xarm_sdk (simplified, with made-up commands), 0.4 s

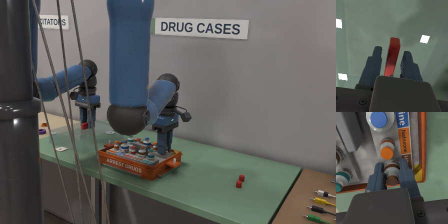R 366 -111 61, 0 0 -100, 100 10 0, 24. L 349 271 72, 0 0 -100, 8 -100 0, 32. Base. Camera -490 -747 449, 78 58 -23, 60 -80 5
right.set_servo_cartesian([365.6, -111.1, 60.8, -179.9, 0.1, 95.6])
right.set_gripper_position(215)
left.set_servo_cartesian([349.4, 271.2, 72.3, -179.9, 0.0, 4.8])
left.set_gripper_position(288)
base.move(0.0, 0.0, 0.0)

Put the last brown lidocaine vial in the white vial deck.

right.set_servo_cartesian([365.7, -111.1, 60.6, -179.9, 0.0, 95.6])
right.set_gripper_position(351)
left.set_servo_cartesian([349.4, 271.2, 72.1, -179.8, 0.0, 4.8])
left.set_gripper_position(0)
